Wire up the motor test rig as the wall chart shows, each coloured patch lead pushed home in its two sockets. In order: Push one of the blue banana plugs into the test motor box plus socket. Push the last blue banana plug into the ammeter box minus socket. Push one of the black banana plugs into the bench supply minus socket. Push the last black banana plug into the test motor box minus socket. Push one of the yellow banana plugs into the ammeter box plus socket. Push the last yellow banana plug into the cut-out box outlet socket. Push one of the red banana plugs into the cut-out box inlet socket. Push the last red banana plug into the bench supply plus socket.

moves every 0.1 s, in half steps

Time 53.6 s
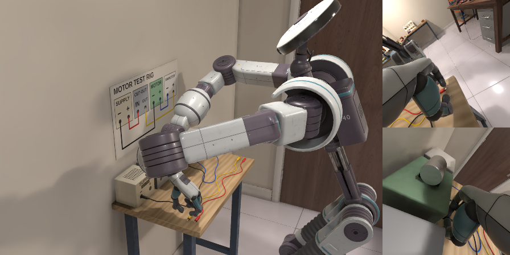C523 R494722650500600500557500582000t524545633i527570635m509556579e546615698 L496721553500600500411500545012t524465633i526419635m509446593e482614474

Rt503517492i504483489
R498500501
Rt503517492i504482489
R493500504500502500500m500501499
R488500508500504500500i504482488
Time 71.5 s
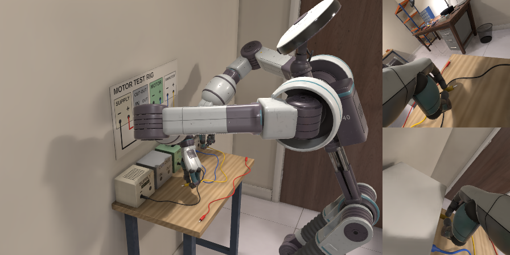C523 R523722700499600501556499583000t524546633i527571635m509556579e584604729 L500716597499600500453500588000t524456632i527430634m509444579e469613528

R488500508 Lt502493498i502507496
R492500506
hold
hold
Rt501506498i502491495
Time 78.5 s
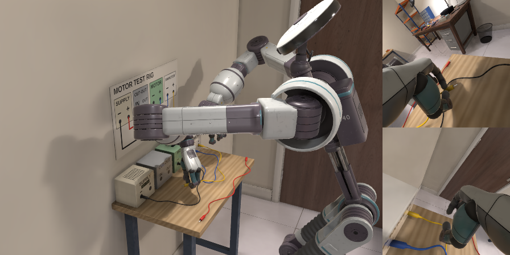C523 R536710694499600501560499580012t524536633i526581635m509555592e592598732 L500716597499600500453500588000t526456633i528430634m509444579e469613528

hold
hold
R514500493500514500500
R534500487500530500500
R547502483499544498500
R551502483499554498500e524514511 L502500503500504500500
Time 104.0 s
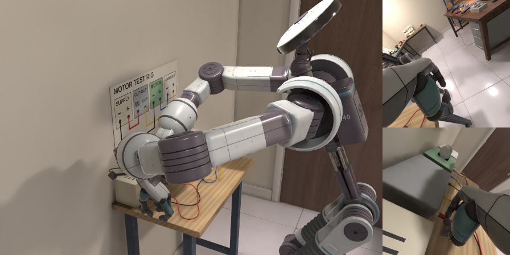C523 R479721614499600500552500585000t525545633i527570635m509556578e527616666 L470702522500600499411500545012t524465633i526419635m509446593e497604451

R486500507e502518503
R489500505
R491500504
R495502503
hold
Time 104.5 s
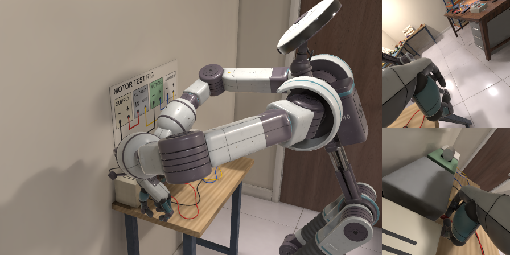C523 R476722615499600500552500586000t525545633i527570635m509556578e527619667 L470702522500600499411500545012t524465633i526419635m509446593e497604451

hold
hold
Rt501511495i503488492m500500501
Rt502517492i504484489
Ri504483489
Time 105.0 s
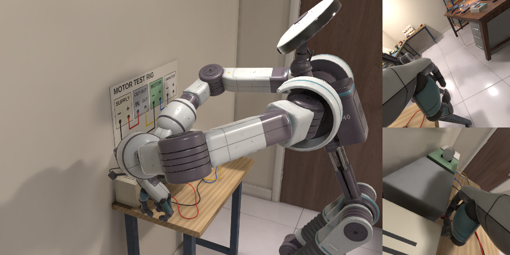C523 R476722615499600500552500586000t524545633i527570635m509556579e527618667 L470702522500600499411500545012t524465633i526419635m509446593e497604451

R497500499500502500500t502517492i503482488
R494500502500506500500m500500499
R489500505500510500500
R482500509500514500500e499516498
R476500511500514500500e502524499
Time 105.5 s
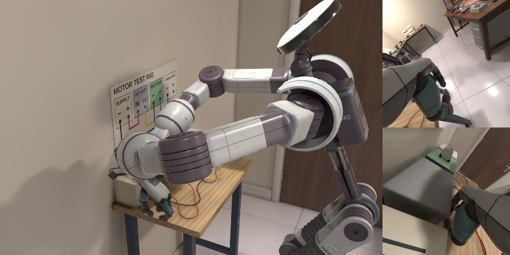C523 R474722615499600500558500581000t523546633i528570635m509556578e527620666 L470702521500600499411500545012t524465633i526419635m509446593e497604451

R474500515
R474498515500504500500
Rt506517490i503482489
hold
hold
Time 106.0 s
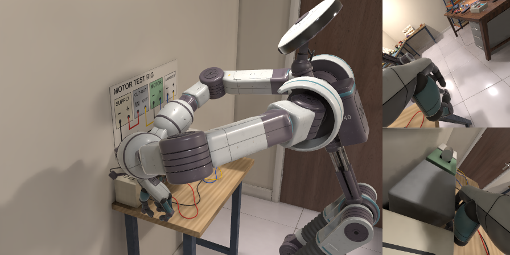C523 R472721616498600501560500580000t519547632i527571636m509556578e527622666 L470702521500600499411500545012t524465633i526419635m509446593e497604451

hold
R490500507
R495500503
R501500502
R504500499
hold
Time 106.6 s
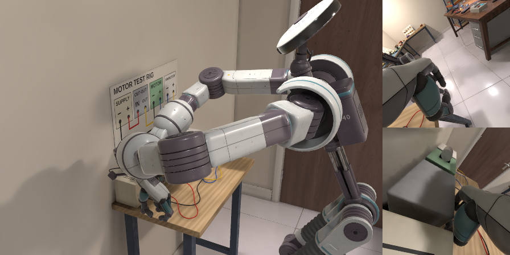C523 R473722616498600501560500580000t520547633i527570636m509556578e527622666 L470702522500600499411500545012t524465633i526419635m509446593e497604451

hold
hold
Rt505516491i503484490
R498500501t502507497i501492496
Rt499500500i499500500
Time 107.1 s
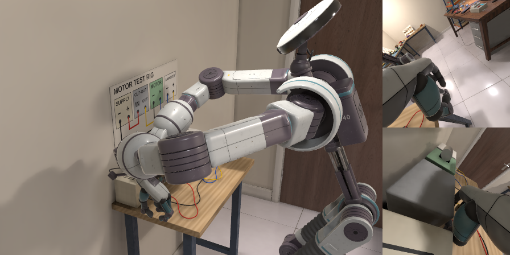C523 R473722616499600501560500580000t521546633i530570636m509556578e527622666 L470702522500600499411500545012t524465633i526419635m509446593e497604451

R498500501t499499500i498501500
R503492498t500499500
R511480495t501499500i500501500
R523466487t500498500i499502500
R537458480t501494500i499506500m500499504
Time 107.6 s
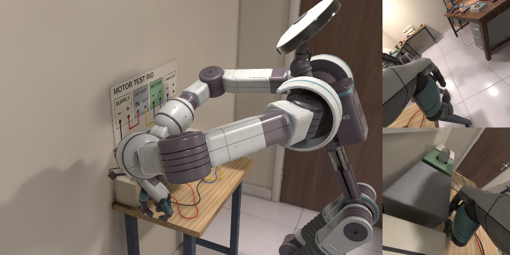C523 R475718615499600500561500580000t521544633i527572636m509556578e528620668 L470702522500600499411500545012t524465633i526419635m509446593e497604451

R555460471t502491500i499509499m500499507
R566470466t503493500m500500507e501468509
R561480469m500500508e496456498
R547486476m500500507e496466493
R526494485m500499505
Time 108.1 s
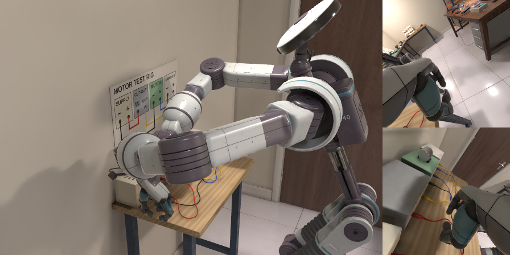C523 R490710608498600501560500580011t524536633i526581635m509555590e528611670 L470702522500600499411500545012t524465633i526419635m509446593e497604451

R510500493m500500503
hold
hold
R512500514499502498500
R526500528499506498500
